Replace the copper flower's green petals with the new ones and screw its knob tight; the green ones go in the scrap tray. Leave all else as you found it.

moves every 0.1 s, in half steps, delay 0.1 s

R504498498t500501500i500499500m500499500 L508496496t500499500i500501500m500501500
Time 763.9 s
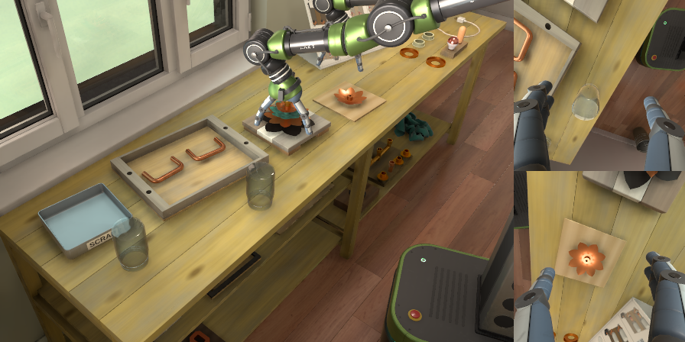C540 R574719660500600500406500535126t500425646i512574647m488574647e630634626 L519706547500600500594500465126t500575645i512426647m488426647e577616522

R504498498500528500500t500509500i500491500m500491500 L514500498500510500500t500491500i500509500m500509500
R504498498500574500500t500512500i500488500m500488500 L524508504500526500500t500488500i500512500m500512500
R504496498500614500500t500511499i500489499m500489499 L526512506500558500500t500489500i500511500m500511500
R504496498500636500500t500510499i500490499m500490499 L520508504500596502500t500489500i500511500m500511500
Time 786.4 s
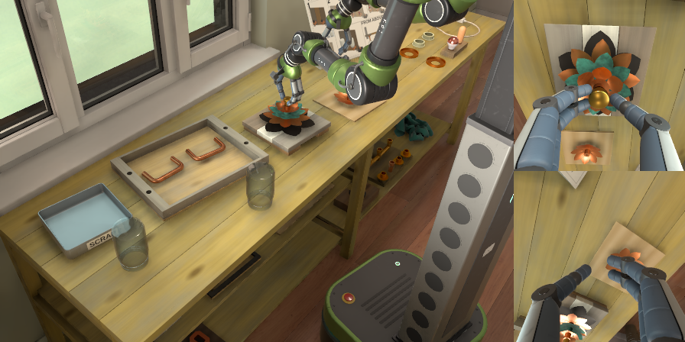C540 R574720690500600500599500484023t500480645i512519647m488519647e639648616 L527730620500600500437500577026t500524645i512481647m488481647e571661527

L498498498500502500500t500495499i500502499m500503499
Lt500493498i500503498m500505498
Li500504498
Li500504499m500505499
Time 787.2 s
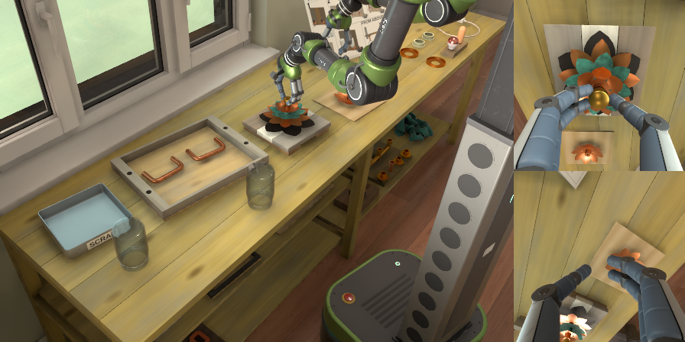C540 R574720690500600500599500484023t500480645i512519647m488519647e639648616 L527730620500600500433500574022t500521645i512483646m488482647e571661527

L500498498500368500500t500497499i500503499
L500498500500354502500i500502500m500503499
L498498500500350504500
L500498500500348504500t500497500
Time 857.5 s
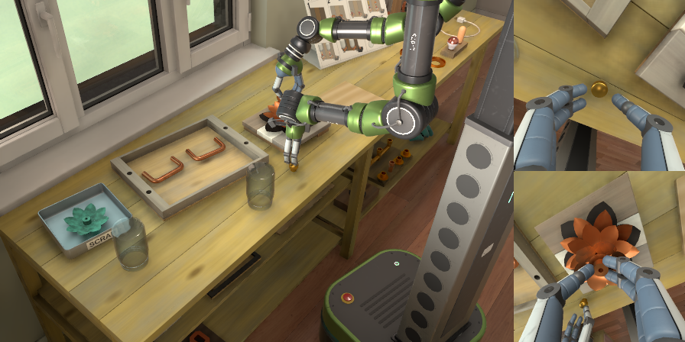C540 R527729620501600500591500540012t500485646i512513647m488514647e619648594 L530748565500600500530500595036t500527646i512474647m488474646e589662498

R502508500
hold
hold
hold
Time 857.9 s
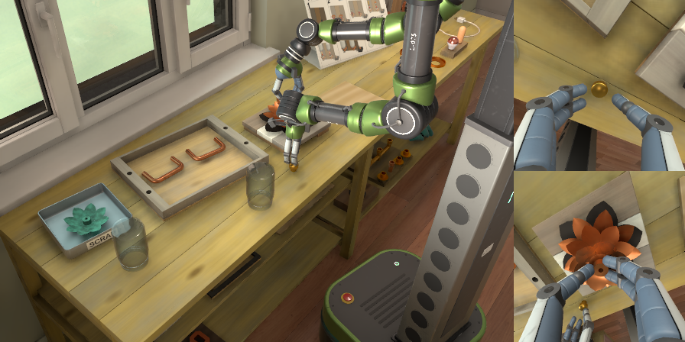C540 R527731620501600500591500540012t500485646i512513647m488514647e618647594 L530748565500600500530500595036t500527646i512474647m488474646e589662498

hold
R504504500t500506497 L504510500
R504512500m500495498 L504522500
R502518500i500496498 L504532500
R504522498t500506498 L502536500
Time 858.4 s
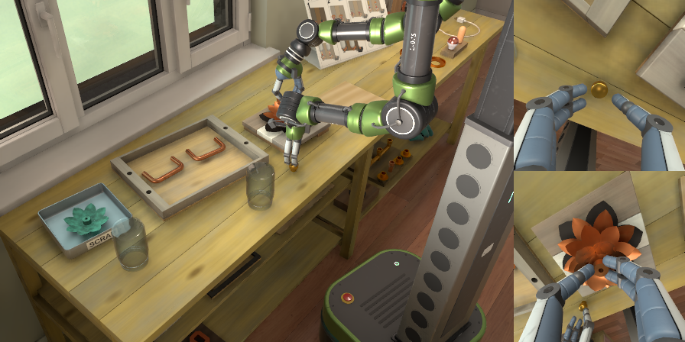C540 R527731620500600500591500540012t500485645i512513647m488514647e618647595 L530750565500600500530500595036t500527646i512474647m488474646e589663498

R504522498502500502500 L502534500
R502518500 L502530500
R502510500i500496499 L504520498
R502504500500500500500
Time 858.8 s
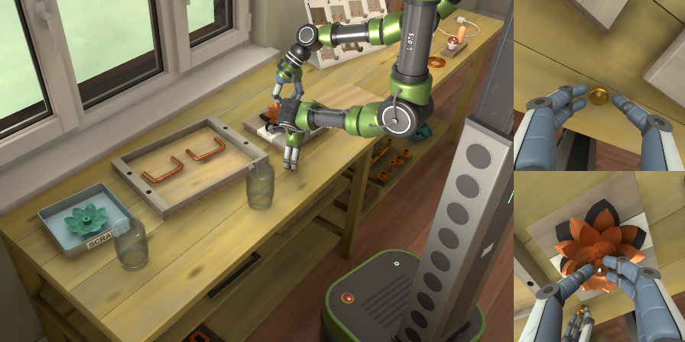C540 R527735620500600500591500540012t500485645i512513646m488514646e616646595 L530755565500600500530500595036t500527646i512474647m488474646e587663500

Rt500507498
Rt500505498i500496499m500496499 L502500500t500496500i500504500m500503500
Rt500502500i500499500m500499500 Lt500495500i500505500m500504500
Rt500499500i500501500m500501500 Lt500495500i500505500m500504500
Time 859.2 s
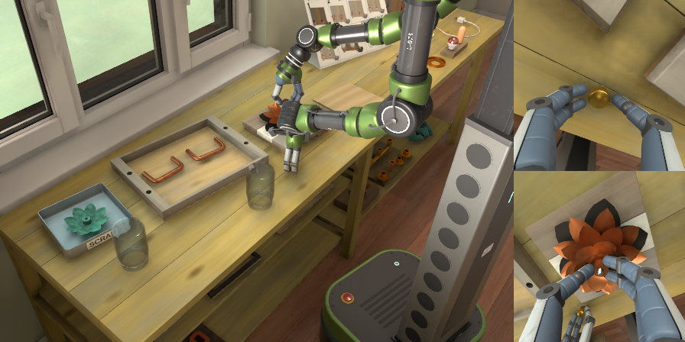C540 R527736620500600500591500540012t500485645i512513646m488514646e616645595 L531757565500600500530500595035t500526646i512475647m488474646e586663500

Rt500498500i500502500m500502500 Lt500495500i500505500m500504500
Rt500497500i500503500m500503500 Lt500495500i500505500m500504500
Rt500497500i500504500m500503500 Lt500499500i500502500m500504500
Rt500497500 Li500500499m500504501
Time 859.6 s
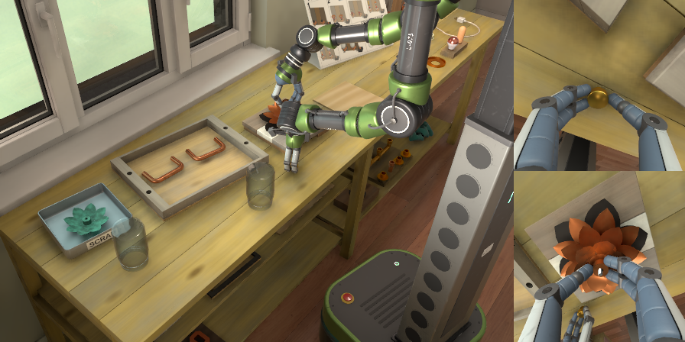C540 R527736620500600500591500540015t500483645i512515647m488516647e616645595 L531757565500600500530500595025t500521646i512480647m488479646e586663500

Rm500502500 Lt500496499i500503499m500501500
Rt500498500m500502500 Lt500492498i500505499m500502499
Rt500498500m500502500 Lt500491497i500506499m500502498
Rt500498500m500502500 Lt500493497m500504498
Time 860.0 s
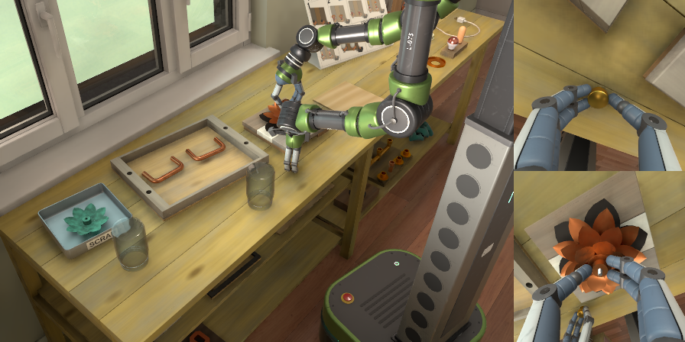C540 R527736620500600500591500540020t500481645i512518647m488518646e616645595 L531757565500600500530500595023t500520646i512480647m488480647e586663500

Rm500502500 Lt500494498i500507498
Lm500505499
hold
Rm500502501
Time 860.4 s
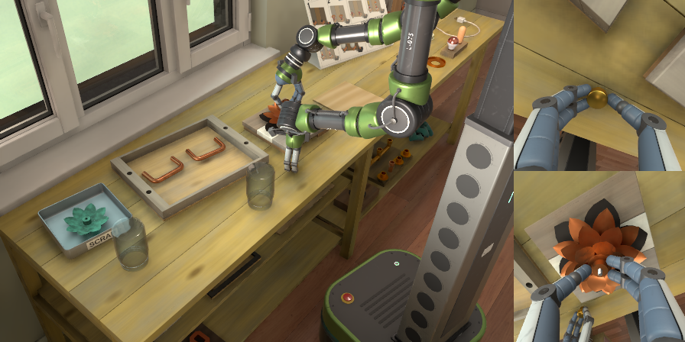C540 R527736620500600500591500540022t500480645i512518647m488519646e616645595 L531757565500600500530500595022t500519645i512480647m488480646e586663500

Lt500493498
hold
R504496498 L502496500i500508498m500506498
R504486498 L502486500
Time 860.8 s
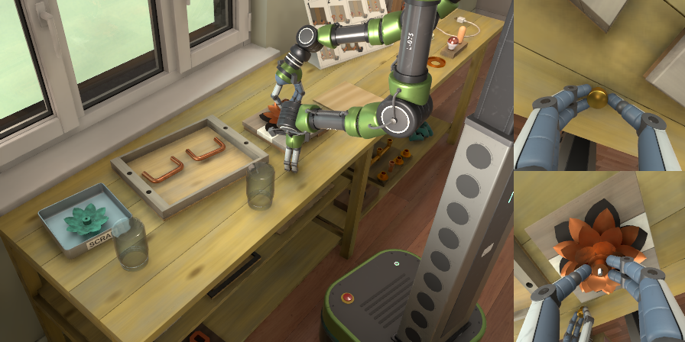C540 R527736620500600500591500540022t500480645i512518647m488519646e616645595 L531757565500600500530500595022t500519645i512480647m488480646e586663500

R504472500 L502468500500496500500
R506442506t500501500m500499500 L502438498500490500500t500492498
R514418518t500496501i500505500m500504500 L502406498500484500500
R537420546500502500500t500487501i500514500m500512500 L502380500500480500500t500491497
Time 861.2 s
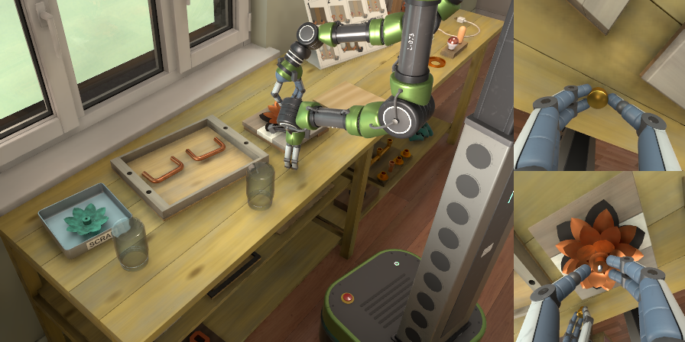C540 R527732620500600500591500541023t500479645i512518647m488520647e618647594 L530753565500600500529500596022t500519645i512480647m488480646e588663499

R557436577t500482500i500519500m500517500 L502362506500478500500i500508497m500506498
R573462601500504500500 L500360524500476500500
R582480613500504500500 L501370550500474500500
R586492617500504500500i500503500 L497398584500474500500
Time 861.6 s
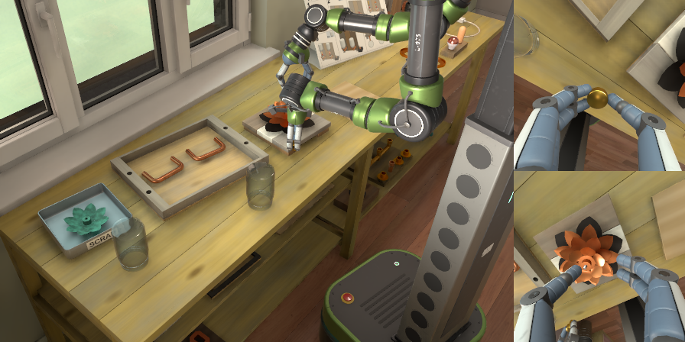C540 R532722628500600500592500540050t500466646i512533647m488533647e625650596 L530735566500600500519500598021t500519645i512480647m488480646e593662494

R586496619500504500500t500499500 L496430614500474500500
R586498619500504500500 L496460634500474500500
R586498619500504500500 L496480644500474500500
R586498621 L496492648500474500500
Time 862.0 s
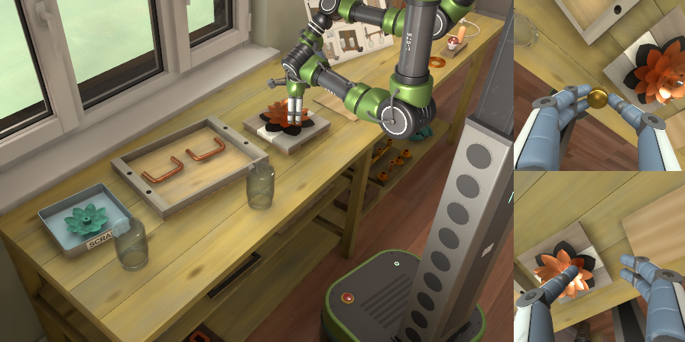C540 R547721649500600500593500537059t500461645i512538647m488537647e630651602 L529720582500600500503500600021t500519645i512480647m488480646e585663499

R586498619500504500500 L496496648502476500500
R588498619 L498498642502476500500
R586498617500504500500 L498498628502478500500
R581498611502504500500 L499496600502482500500
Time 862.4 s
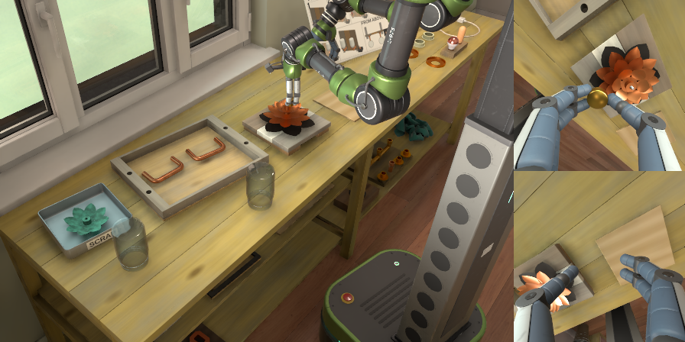C540 R560721669499600500593501536059t500461645i512538647m488537647e633648611 L528719605500600499489501599021t500519645i512480647m488480646e574663514

R575498601502504500500 L499496568502488500500
R559498577 L501498538
R543496553500502498500 L500498518
R524496530
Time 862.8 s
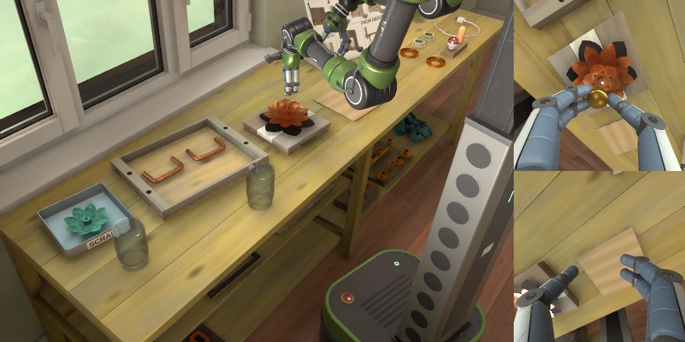C540 R572721686499600500594501534059t500461645i512538647m488537647e635644621 L527719619500600499481501598021t500519645i512480647m488480646e570661524

hold
hold
hold
hold
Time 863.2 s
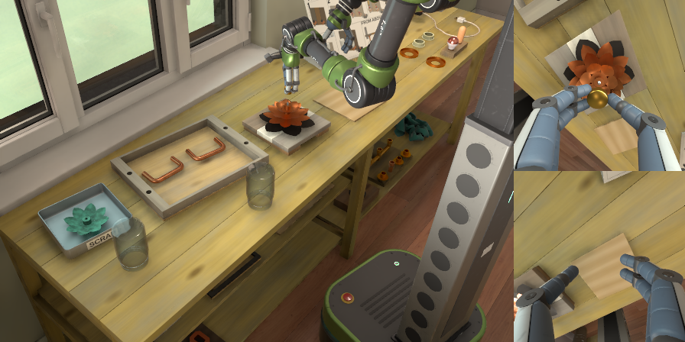C540 R574721690500600500594500533059t500461645i512538647m488537647e635641625 L527719620500600500481500598021t500519645i512480647m488480646e569661525

hold
hold
R500498496
L500498496
hold
R500498496
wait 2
L500510500
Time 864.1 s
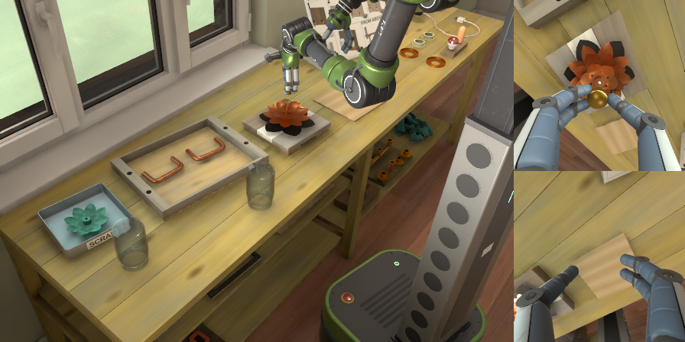C540 R574721690500600500594500533059t500461645i512538647m488537647e635641625 L527719620500600500481500598021t500519645i512480647m488480646e569661525

L500524500
L500536502
L500542502
L500540500
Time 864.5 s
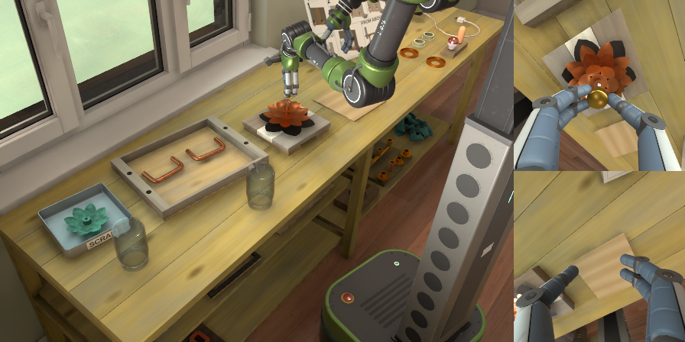C540 R574721690500600500594500533059t500461645i512538647m488537647e635641625 L527723620500600500481500598021t500519645i512480647m488480646e569661525

L500532500
L500524498
L500520498
hold
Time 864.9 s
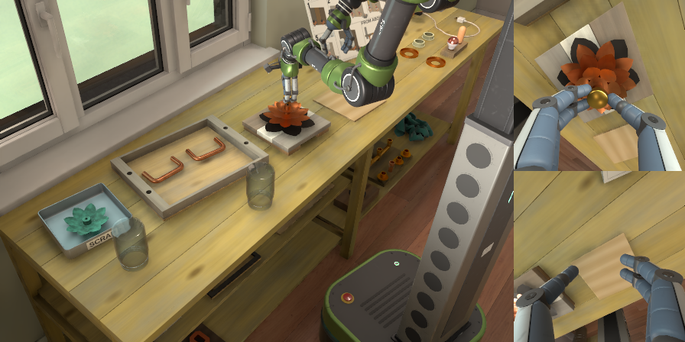C540 R574721690500600500594500533059t500461645i512538647m488537647e635641625 L527728620500600500481500598021t500519645i512480647m488480646e569661526

hold
hold
hold
L500500498500526500500t500493498i500507498
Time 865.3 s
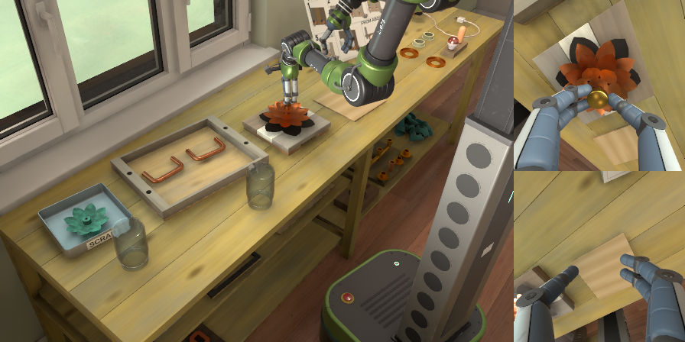C540 R574721690500600500594500533059t500461645i512538647m488537647e635641625 L527730621500600500481500598021t500519645i512481646m488480646e568661527

L502500498500558500500
L502500496500596500500t500494498i500506498m500505498
L502500496500624500500i500506499m500505499
L502500496502640500500i500505499m500504499
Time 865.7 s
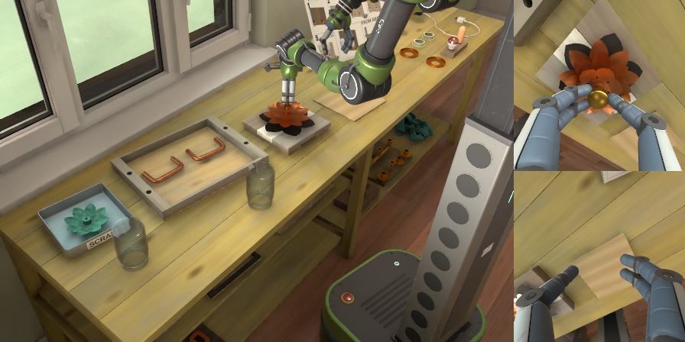C540 R574721690500600500594500533059t500461645i512538647m488537647e635641625 L527730620500600499505501600022t500519646i512481646m488481646e567660528

L502500496502650498500m500503499
L500500496502652498500
L500500496500654498500i500504499
L500500496500652498500
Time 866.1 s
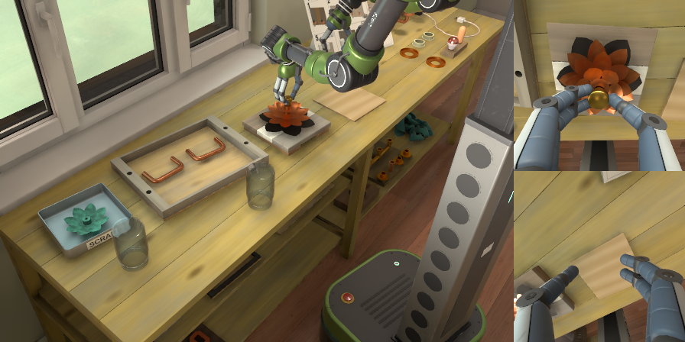C540 R574721690500600500594500533059t500461645i512538647m488537647e635641625 L527730620498600499574502567022t500520646i512481646m488481646e560656537

L500500496498652498500
L498498496498652496500
L498498494496654498500
L498498494496654498500
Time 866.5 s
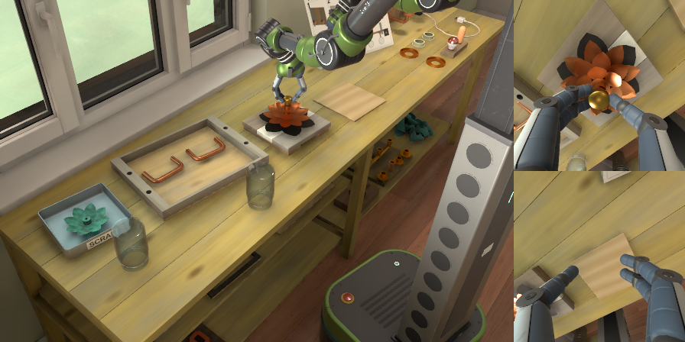C540 R574721690500600500594500533059t500461645i512538647m488537647e635641625 L527730620498600501598502480022t500521646i512482646m488482646e553648550

L498498494496652500500
L498498496496652500500
L496500496498652500500
L496500496498654500500
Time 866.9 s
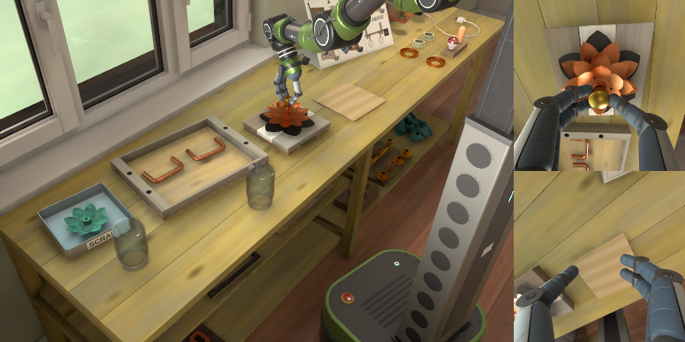C540 R574721690500600500594500533059t500461645i512538647m488537647e635641625 L527730620499600501551501414022t500521646i512482646m488482646e552641561

L496500496498654502500
L496500498498654502500
L496500498498652504500
L496500498498652504500
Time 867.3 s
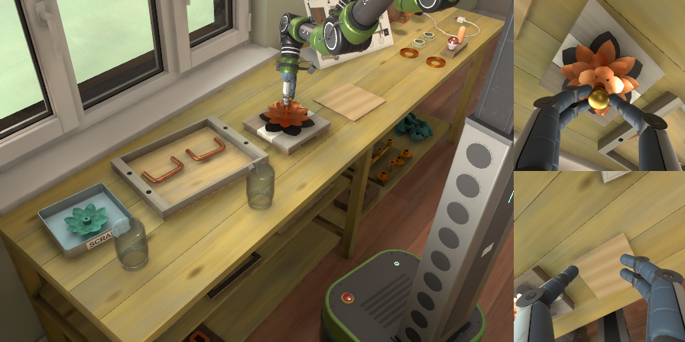C540 R574721690500600500594500533059t500461645i512538647m488537647e635641625 L527730620501600501470502404022t500520645i512482646m488482646e558644560

L496500500498654504500
L496498500500654504500
L498500500500654504500
L498500500502654504500
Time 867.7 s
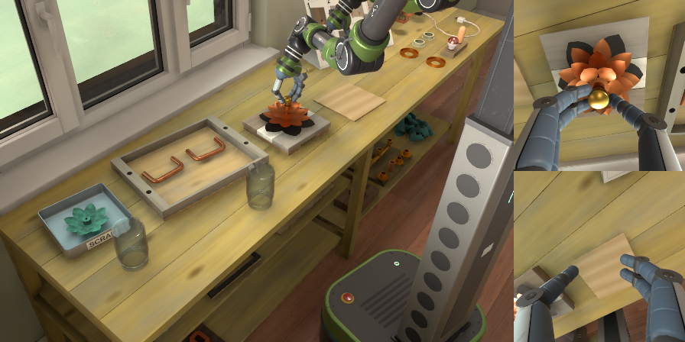C540 R574721690500600500594500533059t500461645i512538647m488537647e635641625 L527730620502600500409502458022t500520645i512481647m488481646e566652549

L500500500502652504500
L500500500502650502500
L500500500502646502500t500495499i500504499m500502500
L500500500504622504500t500498500i500501500m500501500
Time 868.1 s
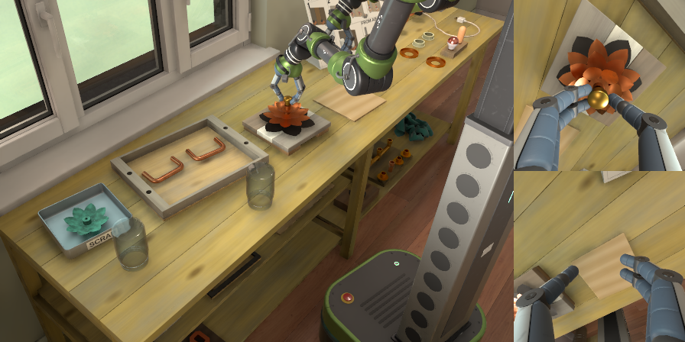C540 R574721690500600500594500533059t500461645i512538647m488537647e635641625 L527730620502600499408502538022t500520645i512481647m488481646e569659535

L500500500504588504500t500501500i500499500m500499500
L500498500504532502500t500502500i500498500m500498500
L500500498502476502500t500503500i500497500m500497500
L500500498502422500500t500503500m500497500
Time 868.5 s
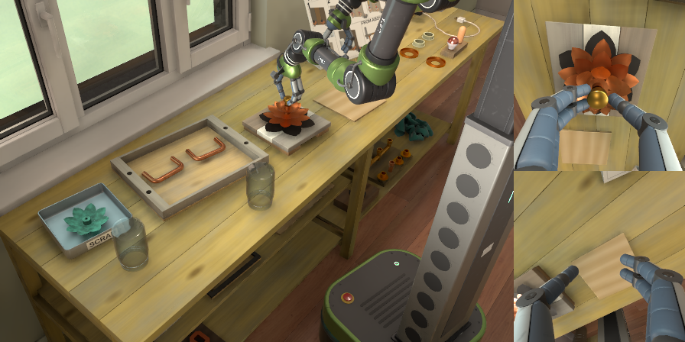C540 R574721690500600500594500533059t500461645i512538647m488537647e635641625 L527730620500600499431501573025t500521646i512479647m488479646e570660528

L500498498502384500500i500498500
L500496500502362502500t500502500m500499500
L500496500500352502500i500499500
L498496500500350504500
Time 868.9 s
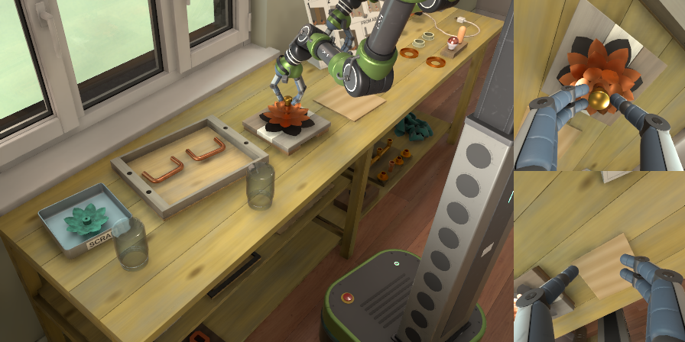C540 R574721690500600500594500533059t500461645i512538647m488537647e635641625 L527730620502600500405502531030t500524646i512477647m488477646e570659534

L498496500500348504500
L498494498498348502500m500499501
L498494498498348502500
L498494496498350500500
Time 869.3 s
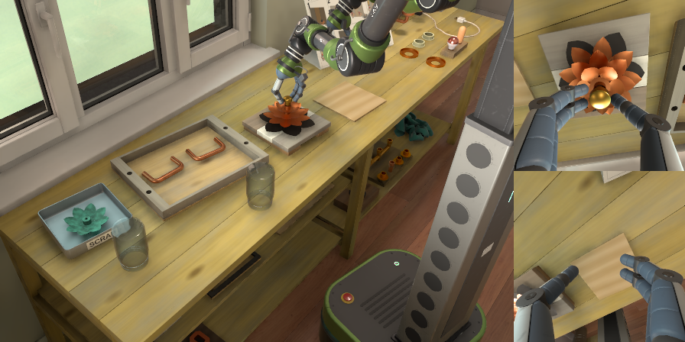C540 R574721690500600500594500533059t500461645i512538647m488537647e635641625 L527730620501600501419501442032t500525646i512476647m488476647e566653548

L498496494498350500500
L500496494498350500500
L500494494498348500500
L500494494498348500500
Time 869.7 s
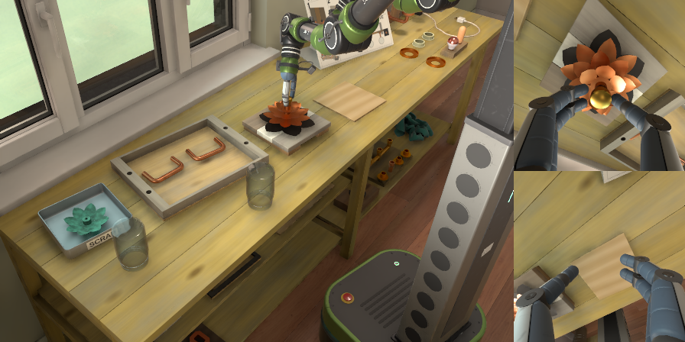C540 R574721690500600500594500533059t500461645i512538647m488537647e635642625 L527730621500600501478501402032t500525646i512476647m488476647e559644560

L498494494498348498500
L500496494498350498500
L500496494500350498500
L502496494500350498500
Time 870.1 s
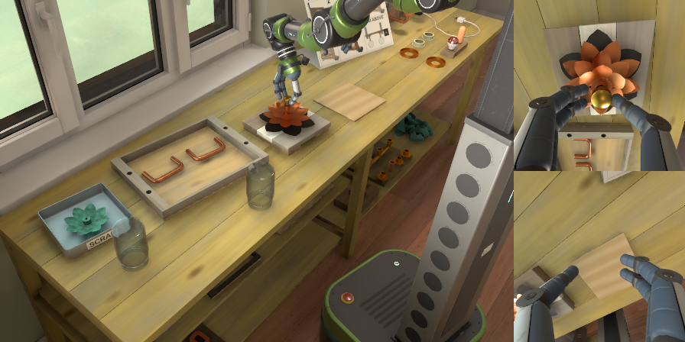C540 R574721690500600500594500533059t500461645i512538647m488537647e635642624 L527730620499600500566501425032t500526646i512476647m488476647e552640562

L502496494500348498500
L502496496502348498500
L502498496502348498500t500499499
L504498496502348498500
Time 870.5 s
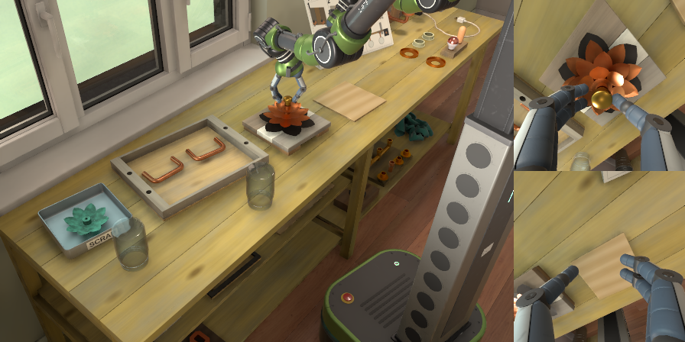C540 R574721690500600500594500533059t500461645i512538647m488537647e635642624 L526730620498600500600502498033t500526646i512476647m488476647e552648551

L504498496502348498500t500498499
L504498496502348498500
L504496496502350498500
L504496498504352498500
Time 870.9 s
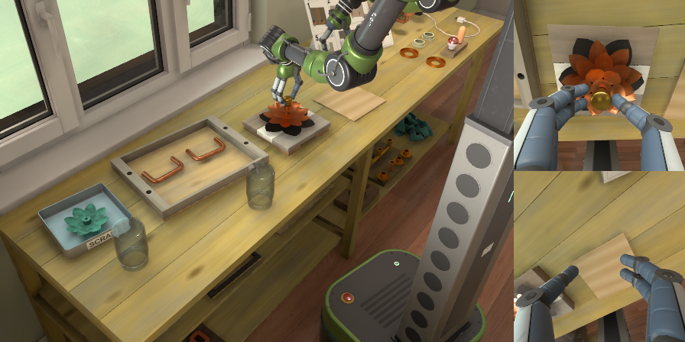C540 R574721690500600500594500533059t500461645i512538647m488537647e635641625 L526730620499600498569502573032t500525645i512476647m488476647e559656537

L502496498504356500500t500500501i500503500m500503500
L502498500504376500500t500501501i500506500m500506500
L502498502504402502500t500501500
L502496502504438502500i500506500m500506500
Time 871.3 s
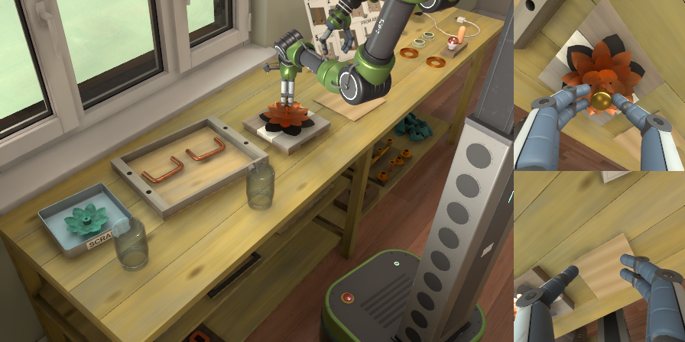C540 R574721690500600500594500533059t500461645i512538647m488537647e635641625 L526730619500600498500502600030t500526646i512480647m488479647e567660528

L502498502504466502500i500506500m500506500
Li500506500m500501500
Li500506500m500501499
Lt500497499i500503498m500505498
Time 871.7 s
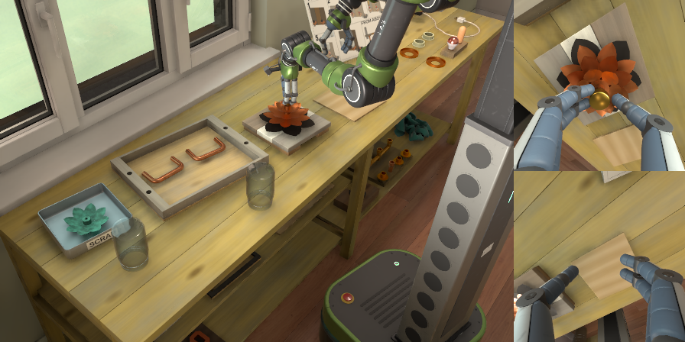C540 R574721690500600500594500533059t500461645i512538647m488537647e635641625 L527730620499600500480500598027t500527645i512485648m488481648e569661526

Lt500494499i500504498m500508498
Lt500495499
L502498500i500504498m500507498
L502498500500502500500
L502498500500522498500
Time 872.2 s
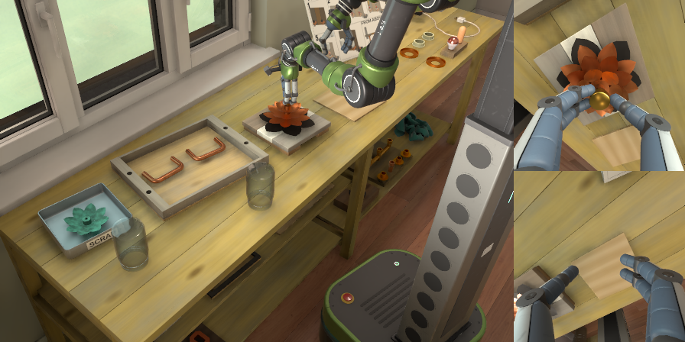C540 R574721690500600500594500533059t500461645i512538647m488537647e635641625 L527730620499600500479500598022t500523645i512485647m488482647e569661526

L502498500500548498500
L500498500498582498500
L500498500500612500500
L500498502500630500500
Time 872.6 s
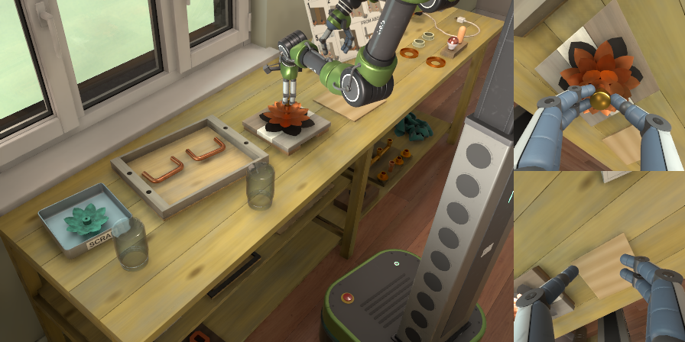C540 R574721690500600500594500533059t500461645i512538647m488537647e635641625 L527730620500600499499501600022t500524645i512486646m488483647e568660527

L502498502502638498500t500497499i500503499
L502498502502642498500
L504498502502642496500
L504498502502642498500
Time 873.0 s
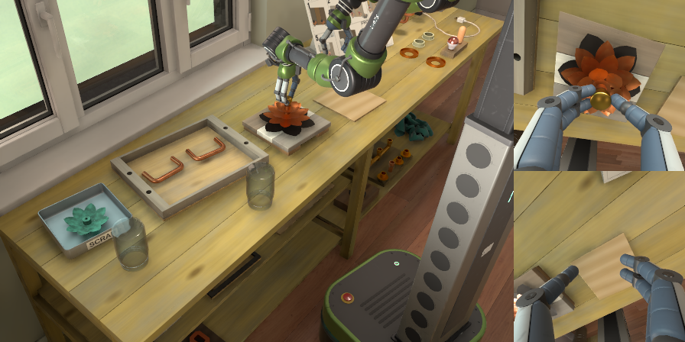C540 R574721690500600500594500533059t500461645i512538647m488537647e635641625 L526730620499600499566501575022t500524644i512486646m488484647e561657535

L504498500500642498500
L504498500500642498500
L504498498498642498500
L504498498498642498500
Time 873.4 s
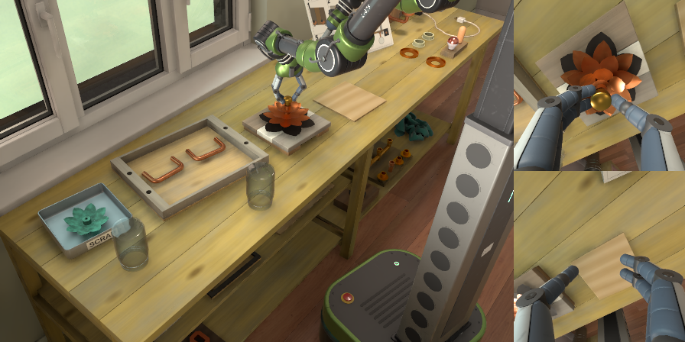C540 R574721690500600500594500533059t500461645i512538647m488537647e635641625 L526730621499600500600501507022t500524644i512486646m488484647e553650548

L504498496498642498500
L504498496498642498500
L504498494498642498500
L504498494498642498500
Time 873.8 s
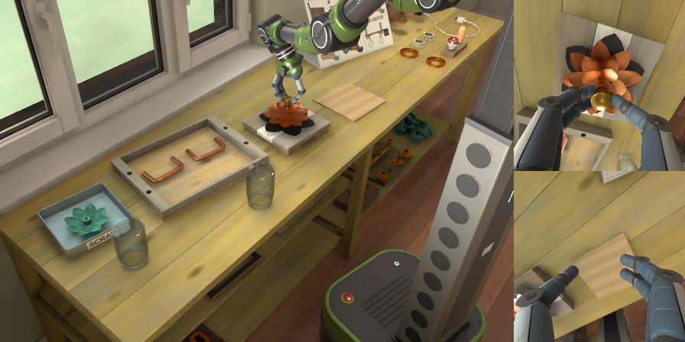C540 R574721690500600500594500533059t500461645i512538647m488537647e635642625 L527730621499600501575501434022t500524644i512487646m488484647e551641560

L502498494498642500500
L502498494498642500500
L500498494498642500500
L500498494500642500500
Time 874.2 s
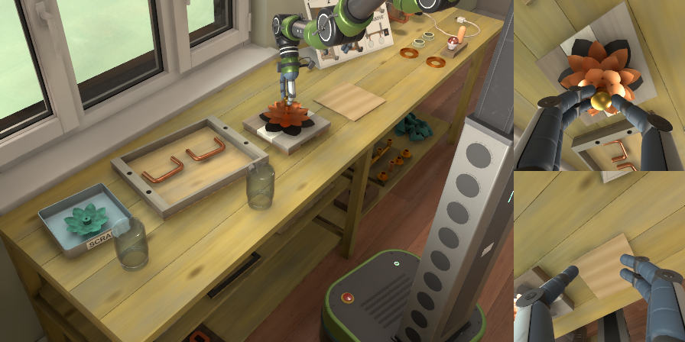C540 R574721690500600500594500533059t500461645i512538647m488537647e635642625 L527730621501600500507500400022t500524644i512486646m488484647e556640564

L498498494500642502500
L498498494500642502500
L496498494500642502500
L496498494500642502500
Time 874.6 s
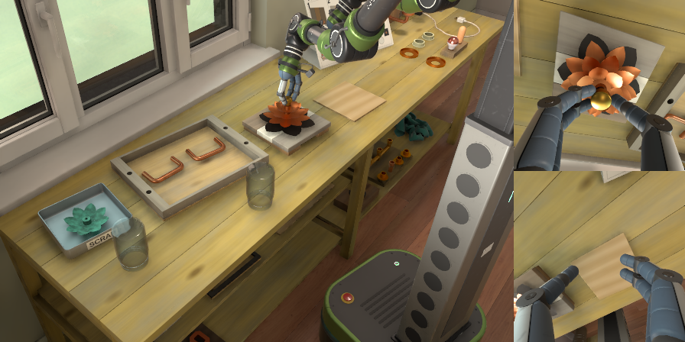C540 R574721690500600500594500533059t500461645i512538647m488537647e635641625 L528730620501600500435501424022t500524644i512486646m488484647e563649555

L496498496502642502500
L496498496502642502500
L496498496504644502500
L496498498504644502500
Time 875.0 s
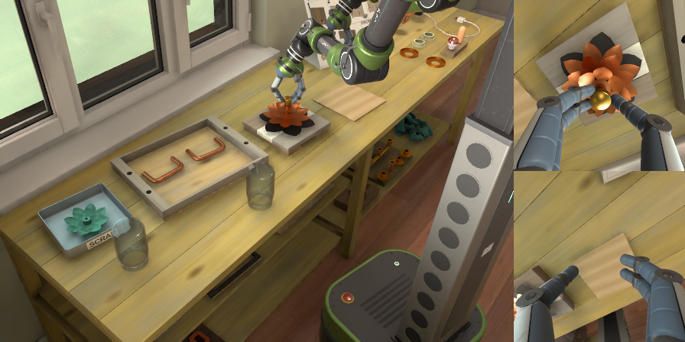C540 R574721690500600500594500533059t500461645i512538647m488537647e635641625 L528730620501600498400501491022t500524644i512485646m488484647e569656541

L496498498504640502500i500503500m500503499
L496498500504618502500t500499500i500501500m500501500
L496498500504588502500t500501500i500499500m500499500
L498498502504534500500t500502500i500498500m500498500
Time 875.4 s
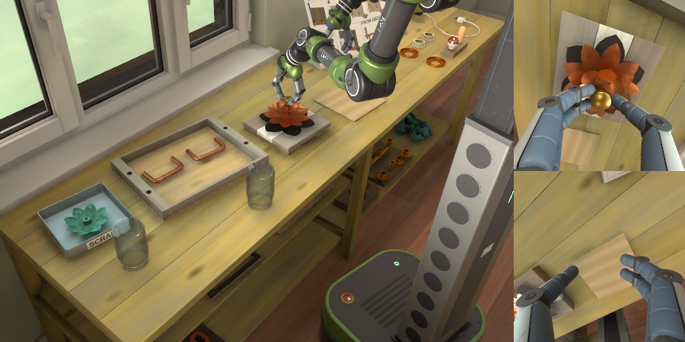C540 R574721690500600500594500533059t500461645i512538647m488537647e635641625 L527730619500600498417502556022t500524644i512486646m488484647e570660529

L498498500504478500500t500503500i500497500m500498500
L500498500504424498500t500502500
L502498500502386500500t500499500m500499500
L500498502502364500500t500496500
